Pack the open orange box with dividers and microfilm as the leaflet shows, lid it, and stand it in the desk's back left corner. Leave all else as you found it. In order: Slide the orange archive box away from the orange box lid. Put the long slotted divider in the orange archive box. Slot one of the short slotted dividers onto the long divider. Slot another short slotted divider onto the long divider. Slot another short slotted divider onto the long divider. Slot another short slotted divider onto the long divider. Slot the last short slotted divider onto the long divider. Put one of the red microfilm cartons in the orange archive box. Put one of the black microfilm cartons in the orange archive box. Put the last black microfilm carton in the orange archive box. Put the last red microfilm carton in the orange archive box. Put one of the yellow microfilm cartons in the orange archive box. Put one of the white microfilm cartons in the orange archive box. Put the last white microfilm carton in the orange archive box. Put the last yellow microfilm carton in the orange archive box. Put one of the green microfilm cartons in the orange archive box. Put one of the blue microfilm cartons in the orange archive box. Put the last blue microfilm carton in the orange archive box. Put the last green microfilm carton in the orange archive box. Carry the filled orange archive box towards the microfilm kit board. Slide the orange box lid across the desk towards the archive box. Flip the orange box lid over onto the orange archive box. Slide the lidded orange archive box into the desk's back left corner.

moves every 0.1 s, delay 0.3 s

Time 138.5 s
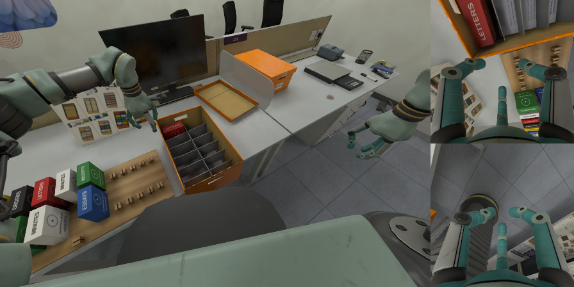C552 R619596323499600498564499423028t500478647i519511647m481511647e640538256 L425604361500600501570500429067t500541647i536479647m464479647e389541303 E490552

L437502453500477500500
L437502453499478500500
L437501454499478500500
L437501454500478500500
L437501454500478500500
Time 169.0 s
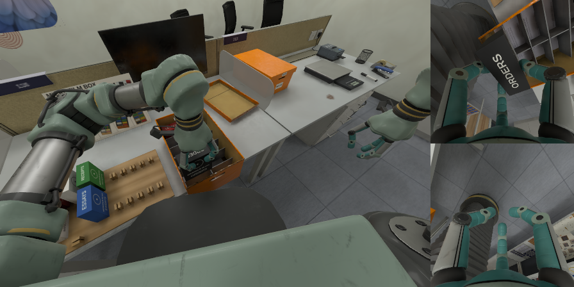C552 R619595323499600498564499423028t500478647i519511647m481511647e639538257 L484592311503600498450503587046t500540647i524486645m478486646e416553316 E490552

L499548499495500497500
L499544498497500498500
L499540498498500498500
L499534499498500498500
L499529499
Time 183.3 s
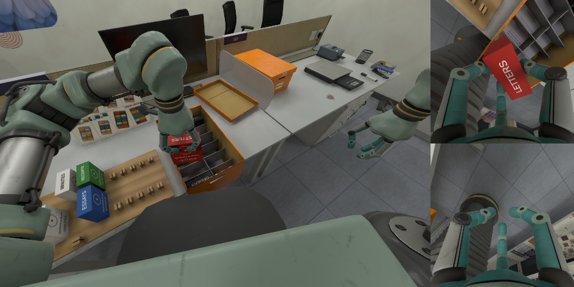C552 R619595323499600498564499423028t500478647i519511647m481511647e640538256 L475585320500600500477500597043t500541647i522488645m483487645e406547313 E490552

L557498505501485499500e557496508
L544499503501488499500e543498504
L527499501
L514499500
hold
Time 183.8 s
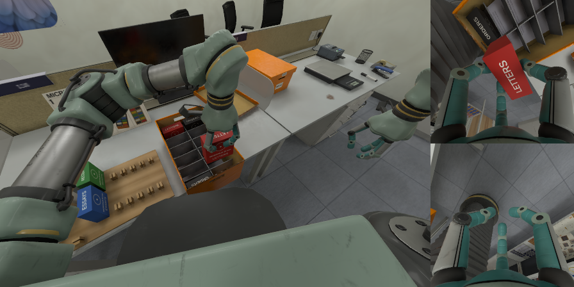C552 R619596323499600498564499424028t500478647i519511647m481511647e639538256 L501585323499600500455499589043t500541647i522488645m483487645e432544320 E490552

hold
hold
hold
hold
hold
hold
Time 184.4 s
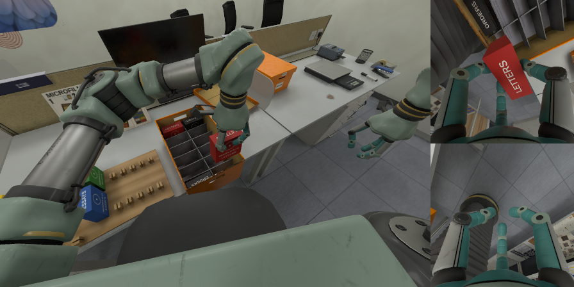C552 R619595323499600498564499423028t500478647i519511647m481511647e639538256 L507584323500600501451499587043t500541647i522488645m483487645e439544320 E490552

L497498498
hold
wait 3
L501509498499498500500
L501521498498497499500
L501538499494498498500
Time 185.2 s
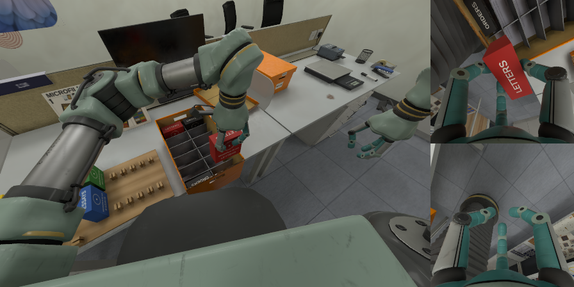C552 R619595323499600498564499423028t500478647i519511647m481511647e639538256 L506584323500600501451499587043t500541647i522488645m483487645e439544320 E490552

L499550500492499496500
L498556501490500495500
L497557501491500494500
L498553500493499495500
L499549499495499496500e496544491
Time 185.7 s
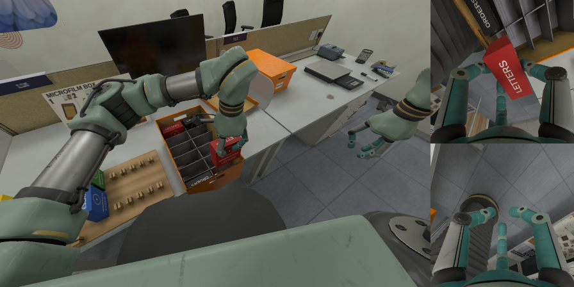C552 R619595323499600498564499423028t500478647i519511647m481511647e639538257 L507593323502600496449504586043t500541647i522488645m483487645e438552320 E490552

L500545498496499498500
L500540498497499498500
L500534498
L499529498499499499500
L499523498
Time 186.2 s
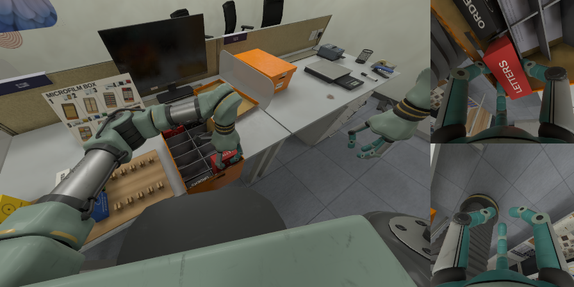C552 R619595323499600498564499423028t500478647i519511647m481511647e639538256 L507614323507599486449516584043t500541647i522488645m483487645e435570317 E490552

L500518498
L500511498
hold
L500501498
hold
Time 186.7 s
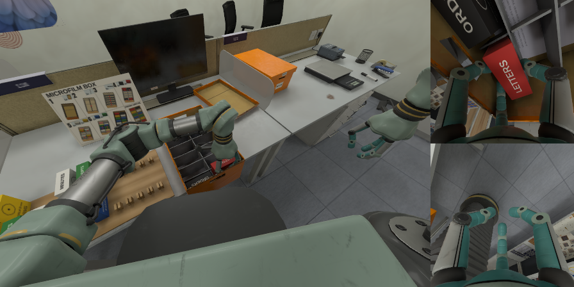C553 R619595323499600498564499423028t500478647i519511647m481511647e639538256 L507626323509598484448518584043t500542647i523489645m483487645e435578315 E490552

hold
hold
L500499498500500500500t500490498i500503499m502505498
Lt500501500i500501500m501500500
Lt500501500i501499500m499499500
Lt500502500i503499500m497499500
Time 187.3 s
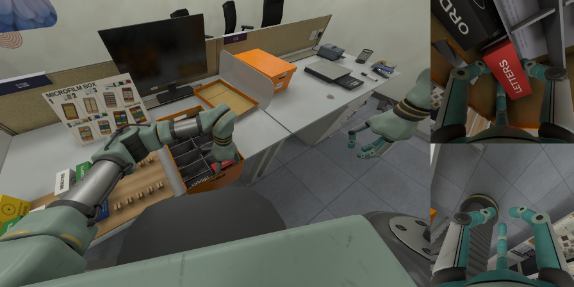C552 R619595323499600498564499423028t500478647i519511647m481511647e639538256 L507628323509598484448518584043t500542647i523489645m483487645e435579314 E490552

Lt500503500i504498500m495499500
Lt500504500i511494501m489496501
Lt500504499i513491501m484494501
Li514489501
Lt500498500i511490501m491497501
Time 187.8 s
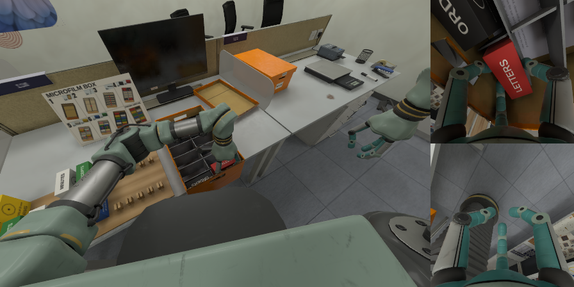C552 R619595323499600498564499423028t500478647i519511647m481511647e639538256 L507628323509598483449519584048t500545647i524488645m481485645e435579314 E490552

Lt500495500i508491500m494499500
Lt500493500i505493500m495499500
Lt500494500i503494500m495500500
hold
Li500497501
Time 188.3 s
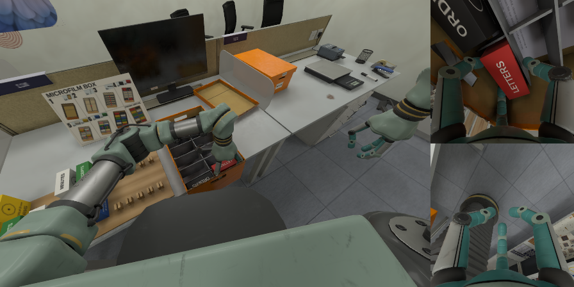C552 R619595323499600498564499423028t500478647i519511647m481511647e639538256 L507628323509598483449519584071t500547647i539480646m467479646e435579314 E490552

Li499497501
Li498498501
Li497498500
Li497499500m499501501
L499493500i496499500
L498484501i497500500
L497472503502499501500i497500500m500501500
L497462504504499502500m501501499
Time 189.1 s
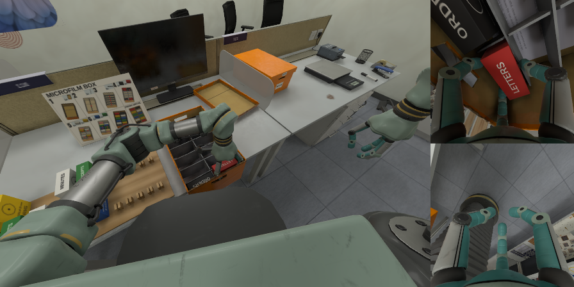C552 R619595323499600498564499423028t500478647i519511647m481511647e639538256 L507628323509598483449519584070t500541646i538477647m463479647e435579314 E490552

L495451504508500504500i499501499
L493442502513500507500i500502499m502500499
L480444500514503507500e492451509
L461456497512508506500i501501500m501499500e471462503
L442472494507512503500e451474496
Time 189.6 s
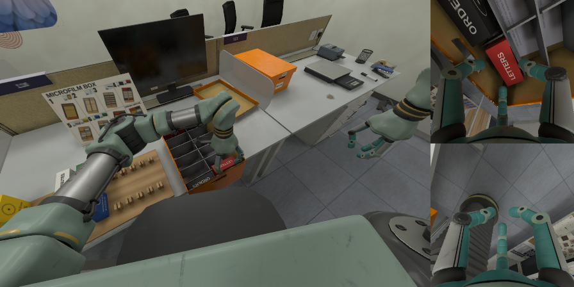C552 R619595323499600498564499423028t500478647i519511647m481511647e639538256 L506616324507599488448513584066t500541646i535478647m463480647e434572317 E490552

L429486492503515501500e436484489
L423493491500517501500e427492482
L421497490500517500500e427492476
L422498490499517500500e426494470
L422499489500517500500
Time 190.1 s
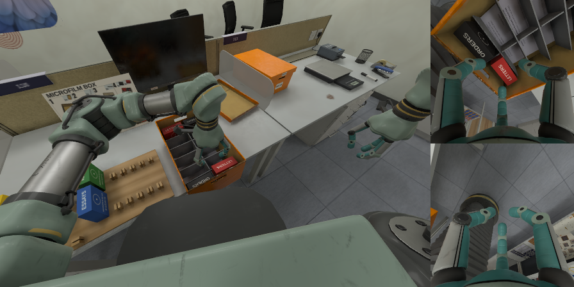C552 R618595323499600498564499423028t500478647i519511647m481511647e639538257 L489603324501600501458500591066t500541646i536479646m465479646e423558318 E490552

L422499488500517501500
L422500488500516501500
L422500487500516501500
L422500486499515500500
L422500485500515500500
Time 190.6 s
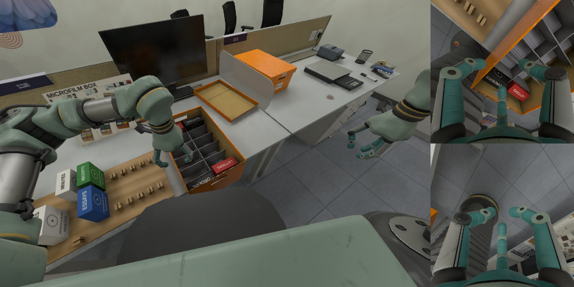C552 R619596323499600498564499424028t500478647i519511647m481511647e640538256 L459603321501600501480500598066t500541646i536479646m465479646e394556306 E490552

L422500484500515500500
L422501483500516501500
L423501482500517501500
L423501481500518501500
L423501480500518500500
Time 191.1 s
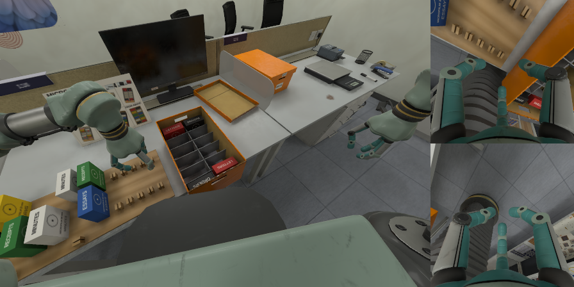C552 R619596324499600498564499423028t500478647i519511647m481511647e640538257 L430604316501600500500500600066t500541646i536479646m465479646e370551285 E490552

L423501480500518500500
L423501479500518500500
L424502479500518500500
L424502478500518500500
L424502477500518501500
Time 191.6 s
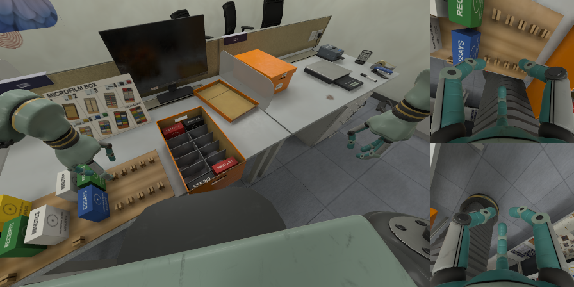C552 R619596324499600498564499423028t500478647i519511647m481511647e640538257 L401604309500600500523500597066t500541646i536479646m465479646e356548258 E490552

L424502477500518501500
L424503476500517501500
L425502476500517501500
L425502476500517500500
L425502476500517500500
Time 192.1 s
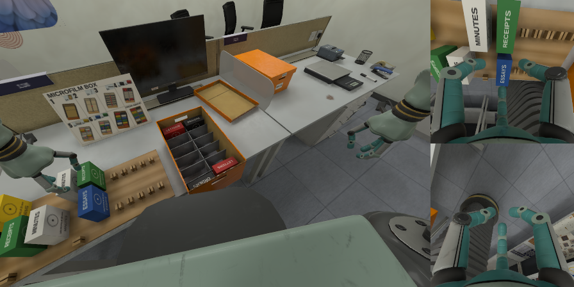C552 R619596324499600498564499423028t500478647i519511647m481511647e640538257 L372605302501600500545500589066t500541646i536479646m465479646e351547236 E490552

L425502476500517500500
L425502477500517501500
L425502477500517501500
L425502477500517501500
L427504477500518501500
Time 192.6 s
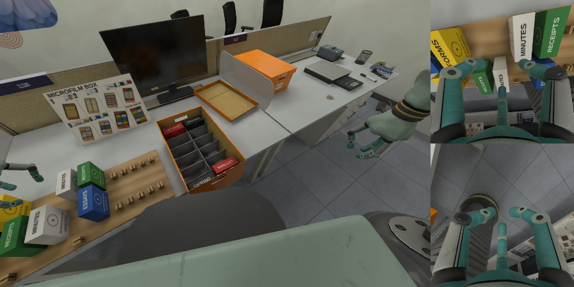C552 R619596324499600498564499423028t500478647i519511647m481511647e640538257 L343607293501600500563499577066t500541646i536479646m465479646e351547224 E490552

L431508478500518501500
L443513481500517501500
L459519486500514501500
L476519491500510501500
hold
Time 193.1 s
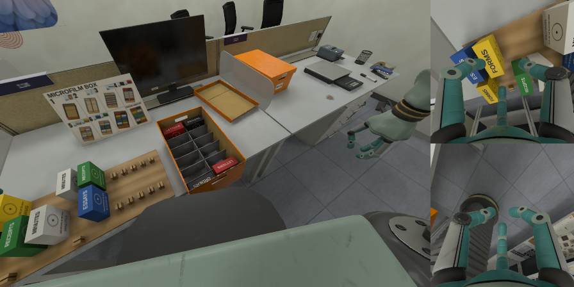C552 R619596324499600498564499423028t500478647i519511647m481511647e640538257 L315609285501600500579499561066t500541646i536479646m465479646e351548225 E490552

L496506498
hold
hold
hold
hold
